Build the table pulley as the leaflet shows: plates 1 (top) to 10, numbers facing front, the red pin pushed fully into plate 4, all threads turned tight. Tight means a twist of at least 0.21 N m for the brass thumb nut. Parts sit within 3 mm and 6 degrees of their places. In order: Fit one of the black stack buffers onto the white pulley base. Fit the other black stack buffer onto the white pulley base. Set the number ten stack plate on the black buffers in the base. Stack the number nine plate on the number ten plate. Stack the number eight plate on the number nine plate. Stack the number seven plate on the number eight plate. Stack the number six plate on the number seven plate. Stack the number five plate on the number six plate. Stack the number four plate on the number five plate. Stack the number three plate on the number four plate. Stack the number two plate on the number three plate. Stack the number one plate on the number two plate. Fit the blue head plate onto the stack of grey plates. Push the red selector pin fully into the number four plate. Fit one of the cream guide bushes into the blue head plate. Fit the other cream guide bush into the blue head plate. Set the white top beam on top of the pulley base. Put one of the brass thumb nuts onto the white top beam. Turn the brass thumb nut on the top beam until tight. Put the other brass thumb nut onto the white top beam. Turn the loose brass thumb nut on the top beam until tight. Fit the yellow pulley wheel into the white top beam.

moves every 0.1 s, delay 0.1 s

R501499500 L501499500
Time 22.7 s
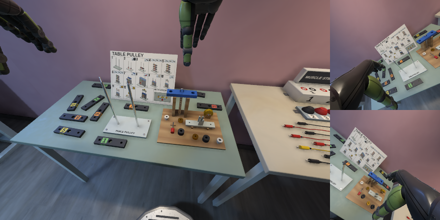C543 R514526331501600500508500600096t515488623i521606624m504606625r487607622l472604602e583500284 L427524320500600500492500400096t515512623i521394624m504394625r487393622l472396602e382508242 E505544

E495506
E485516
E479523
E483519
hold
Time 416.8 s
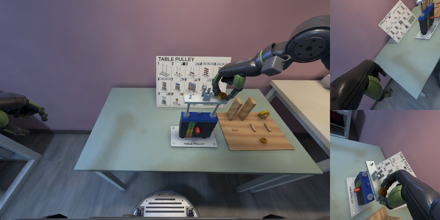C548 R551571332500600499433501575023t515527625i524565625m506565624r490540566l479539559e627533268 L402576305500600500458500409024t515480625i515426625m506457574r490460566l479461560e374532211 E500549

R500499501500504500500t502523492i499490497m499492497r500500497l501500497
R500499501500515500500t503524492i499488497m499490497r500500497l501501497
R499499501500527499500t503525491m499490496
R499499501500537499500t504524492m500491497r500500497l500500498e492482506
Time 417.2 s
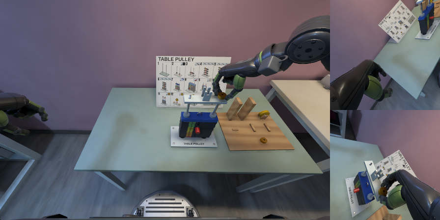C548 R551572332500600498445502584019t514529624i524564625m506563624r490540561l479540555e626532269 L401576305500600500458500409024t515480625i515426625m506457574r490460566l479461560e374532211 E500549

R499499500500544500500t504522493i498490497m500492497l500500498
R499500500500550500500t504520494i498491498m500494498r500501497l500500498
R499500501500553499500t504518495i498492498l500501498e468467528
R499500501500555499500t504516495i498493498m500495498r500501498
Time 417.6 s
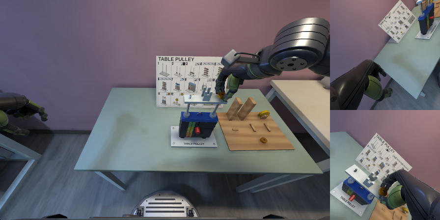C548 R551571332500600498509502600020t513529624i524563625m506563624r490540558l479540553e617521276 L401576305500600500458500409024t515480625i515426625m506457574r490460566l479461560e374532211 E500549

R500500501500555499500t503513497i499495498m500496499
R500500501500546499500t501505499i500498499m500498499r500500501e462478526
R500500501500533499500t500499500i500501500m500501500l500499501
R500500501500509499500t501497500i500503500m500503500
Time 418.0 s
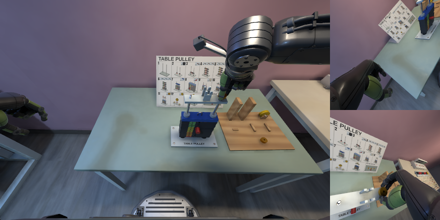C548 R552571332500600499568501573021t513528624i524564625m506564625r490541557l479541552e605513285 L402576305500600500458500409024t515480625i515426625m506457574r490460566l479461560e374532211 E500549

R500501501500485500500t501496500i500505500m500504500
R502501500500465500500t502496500i500506500m500505500r500500502l500500503
R502501499500452500500i500504500m500505500l501500503e539521472
R502500499500446501500t502499500m500502500r500501504l501499503
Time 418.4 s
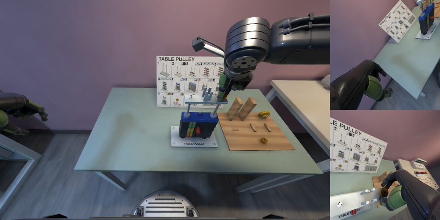C548 R552572332501600499548501587031t514523624i524570625m506569625r490541559l478540554e613517280 L402576305501600500458500409024t515480625i515426625m506457574r490460566l479461560e374532211 E500549

R501499499500445501500r500500504l501499503
R501499500500448500500
R501499500500452500500l500500502e519523480
R501499501500458501500t500505500i500496500m500496500r500500503l500501502
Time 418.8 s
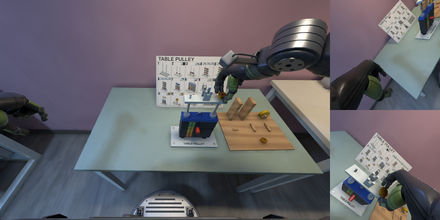C548 R551572332502600498472502596033t515523624i524570625m506570625r490541564l479539558e625529269 L402576305500600500458500409024t515480625i515426625m506457574r490460566l479461560e374532211 E500549

R501499501501466501500
Rt500505500i500496500
R501500500500506500500t500499500i500496501m500496501l500500501
R500500500499526500500i500496501
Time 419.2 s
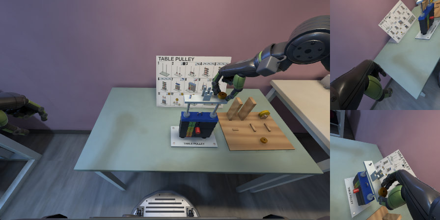C548 R551571332501600499439501580026t515526625i524566625m506567625r490541566l479539559e626532268 L401576305500600500458500409024t515480625i515426625m506457574r490460566l479461560e374532211 E500549

R500500500500538500500t500505499i500499500m500500499r500500499e490481507
R500500500500545499500t501516496i499495497m500496497r500500497l500500498
R500500500500550500500t502526492i498491496m500491495l501500497
R500500501500554500500t503525491i498488496m500490496r500500497e467468529
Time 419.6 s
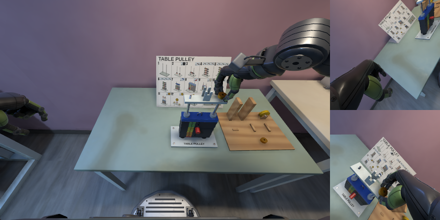C548 R552572332501600498484502599022t515528624i524565625m506565624r490541565l479539559e623526271 L402576305500600500458500409024t515480625i515426625m506457574r490460566l479461560e374532211 E500549

R500499501500555499500t504526491i498488496m500490496r500500497l501501497
R500499502500553499500t503518494i498491497m500493497r500500498l500500499
R500499502500543499500t501505499i499497499m500498499r500500501l500500501e464481524
R501499501500528500500t501499500i500502500m500501500
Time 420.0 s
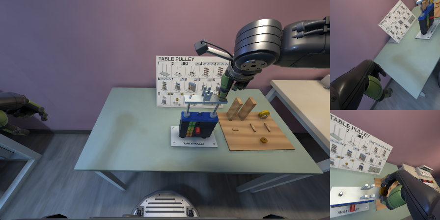C548 R552572332501600499565500576020t513529624i524564625m506565624r491541562l479540556e604512286 L402576305500600500458500409024t515480625i515426625m506457574r490460566l479461560e374532211 E500549

R501499500500504500500t501497500i500504500m500503500
R501500500500481500500m500503500
R501500500499461501500
R501500500499450501500e540523472
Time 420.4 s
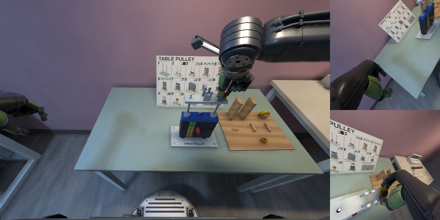C548 R552571332501600499567500574026t513526624i524568625m506567624r491541563l479539557e605513285 L402576305500600500458500409024t515480625i515426625m506457574r490460566l479461560e374532211 E500549

R502499499500446501500m500499500
R501499499500445500500m500499500
R501500500500448500500
R501500501500452501500t502501500m500500501r500500503l500500502e518522480
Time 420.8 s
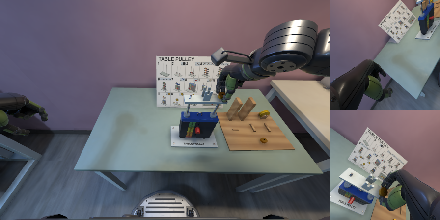C548 R551572332501600498496502600027t513526624i524568625m506567624r491541563l479539558e621525273 L402576305501600500458500409024t515480625i515426625m506457574r490460566l479461560e374532211 E500549

R501499501500459502500t502503501i500497501m500497502
R501498501501468502500t501499501m500497501
R500499501501488501500t500499500i500496500m500496500
R500500501500511500500t500504499i500499499m500499499
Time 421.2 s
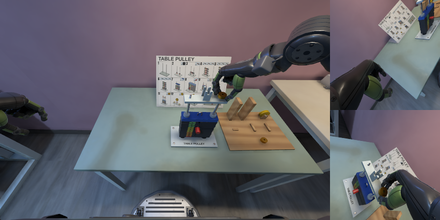C548 R552571332501600499438501578025t515525625i524566626m506565626r491541566l479539559e626532268 L402576305500600500458500409024t515480625i515426625m506457574r490460566l479461560e374532211 E500549

R500500500499529500500t501515497i499495499m500494498r499500498l500500499
R500500499500540500500t502524493i499491497m499491496r499500497l500500497e490481508
R499499500500546499500t504529490i498487496m499487495
R499499501500551499500t504526491r500500497
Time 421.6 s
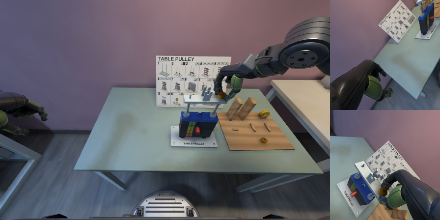C548 R552572332501600499470502595021t514528624i523564625m506563625r490541565l479540558e624528269 L401576305500600500458500409024t515480625i515426625m506457574r490460566l479461560e374532211 E500549

R499500501500555500500t505524492i498488496m500488495r500500497l501501498e465467530
R499500501500556500500t505522493i499490497m500490496l501501498
R499499501500552499500t503514497i499494499m500494498r500500499
R499499501500541499500t500503500i500499500m500499500r500500501l500499501e464481523
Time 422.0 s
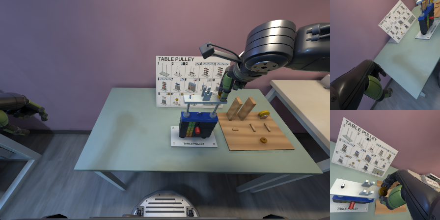C548 R552572332500600498546502589020t513528624i523564625m506563625r490540561l479540555e611516281 L402576305500600500458500409024t515480625i515426625m506457574r490460566l479461560e374532211 E500549

R499500501500524499500t500499500i500502500m500502500r500500502
R500500501500499499500t501497500i500504500m500503500
R500500501500476500500t502496499i500505499m500503499
R501500500500459501500i500503500
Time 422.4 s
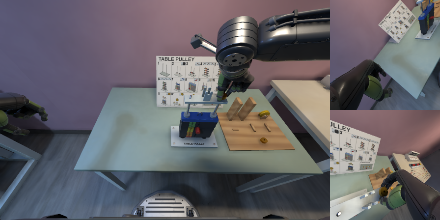C548 R552572332501600499573500568025t512526625i523566625m506566625r490540563l479539556e603511286 L402576305500600500458500409024t515480625i515426625m506457574r490460566l479461560e374532211 E500549

R502500499500449501500i500501500m500502500e541525470
R502499499500445500500t500499500m500502500
R501499499500446500500t501500500r500500501l500500502
R501499500500449501500i500501500m500502500r500500502
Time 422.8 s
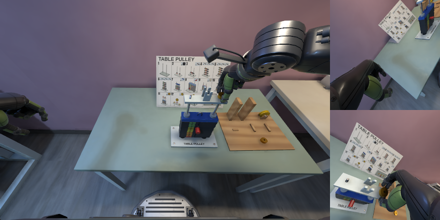C548 R551572332501600498502502600031t513523624i523569625m506569625r490540563l478539556e622525273 L402576305500600500458500409024t515480625i515426625m506457574r490460566l479461560e374532211 E500549

R501499501500454501500t502504501i500497501m500496501r500500503l500500503
R501499501501462501500e509514490
R501500501501470501500t501504500i500496500
R501500500500482500500t500502500i500496500m500496500l501500500
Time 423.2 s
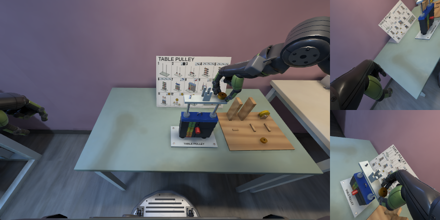C548 R551572332501600499447502585027t515525625i523567626m506567626r490540566l478539559e626532268 L402576305500600500458500409024t515480625i515426625m506457574r490460566l479461560e374532211 E500549

R501500500500493500500t500507499i500496499m500497499
Rt501514496i499493498m500494497r500500497l501500498
Rt501517495i499492497m500493496l501500497
R500499501500501500500t500515496i499494498m500494497r500500497
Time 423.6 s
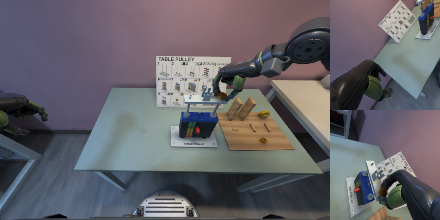C548 R551572332501600499433501575021t516527624i523564625m506564625r490540565l479539558e627533268 L402576305500600500458500409024t515480625i515426625m506457574r490460566l479461560e374532211 E500549

R500499501500510500500t500515496i499492498m500493498r500500497l501500497
R500499500500522500500t500517496m499492498r500500497
R500499500500534500500t501518495i499492498m499492497l500500498
R500500501500542500500t502517496r500500497l500500498e488479510
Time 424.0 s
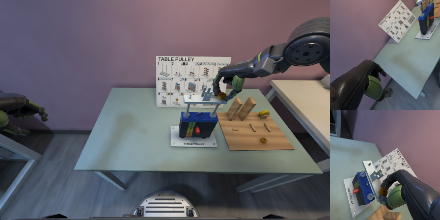C548 R551572332501600499452501587021t515528624i524563625m506564626r490540561l479539555e626531268 L402576305500600500458500409024t515480625i515426625m506457574r490460566l479461560e374532211 E500549

R500500501500547499500t502515496i499493498m500492497l500500498
R500500501499551499500t502514496i499494498m500493497r500501497l500501498
R500500501500555500500t502513496m500494498l500501498e463466530
R500500501500556500500t502512497i499495499
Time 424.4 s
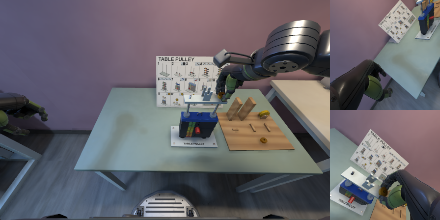C548 R551572332501600498521501598021t514528624i524563625m506564625r490540558l479540553e615518278 L402576305500600500458500409024t515480625i515426625m506457574r490460566l479461560e374532211 E500549

R500500500500550500500t501506499i500498500m500497499
R500500500500538500500t500501500i500501500m500499500r500499501l500499501
Rt501498500i500502500m500502500
R501501500499494500500t501496500i500504500m500504500e503499497
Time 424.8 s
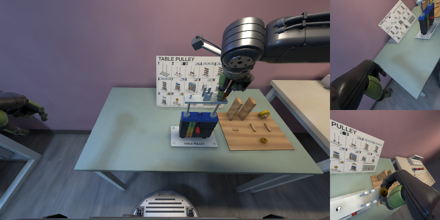C548 R552571332501600500573500568022t513527624i524563626m506565626r490541557l479540552e604512286 L402576305500600500458500409024t515480625i515426625m506457574r490460566l479461560e374532211 E500549

R501502499499472500500t501495500i500506500m500505499r500500502l500500502
R502500499499456501500t501497500m500505500r500500502l500500503
R502500499500447501500m500502500r500501504e542528469
R501499499500445501500t500501500r500500504
